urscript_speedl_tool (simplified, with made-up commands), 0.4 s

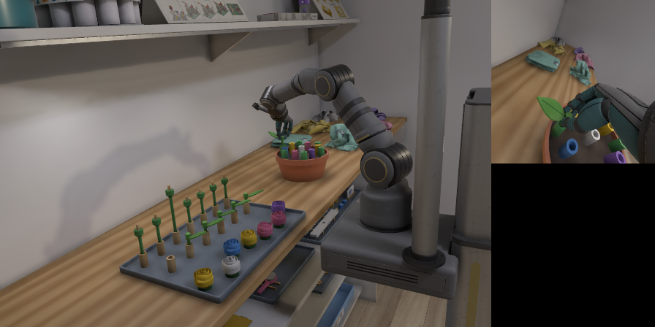R 110 375 1514, -17 95 26, 74 -5 67, 8, tips 13 28 105, 20 48 106, 6 49 105. Base. Camera 524, -2 30 95, 100 8 0

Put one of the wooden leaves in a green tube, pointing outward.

speedl(in_tool([-0.003, -0.001, 0.009, 0.00, 0.00, 0.00]), a=5)
rq_move(219)
set_thumb([-0.002, -0.018, 0.004])
set_index([0.001, 0.010, 0.002])
set_middle([0.000, 0.011, 0.004])
set_base([0.000, 0.000, 0.000])
